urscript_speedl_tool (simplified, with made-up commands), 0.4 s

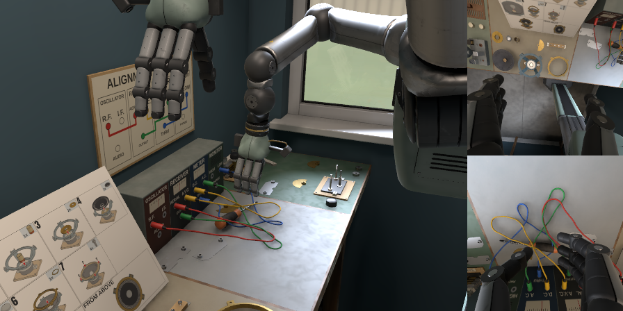R 50 479 1006, -6 100 2, -40 0 -92, 40, tips 0 -29 145, 23 28 146, 0 28 146, -23 28 146. L -64 128 556, 0 100 0, 36 0 93, 126, tips 0 76 145, 23 -74 147, 0 -74 147, -23 -74 147. Base. Camera 622, 0 37 93, 100 0 0

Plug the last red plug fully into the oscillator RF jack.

right: speedl(in_tool([-0.053, -0.015, 0.034, 0.25, 0.43, -0.29]), a=5)
right: rq_move(196)
right: set_thumb([0.000, 0.013, 0.000])
right: set_index([0.000, -0.012, 0.000])
right: set_middle([0.000, -0.014, 0.000])
right: set_ring([0.000, -0.009, 0.000])
left: speedl(in_tool([0.000, 0.001, 0.000, 0.00, 0.00, 0.00]), a=5)
left: rq_move(0)
left: set_thumb([0.000, 0.000, 0.000])
left: set_index([0.000, 0.000, 0.000])
left: set_middle([0.000, 0.000, 0.000])
left: set_ring([0.000, 0.000, 0.000])
set_base([0.000, 0.000, 0.000])
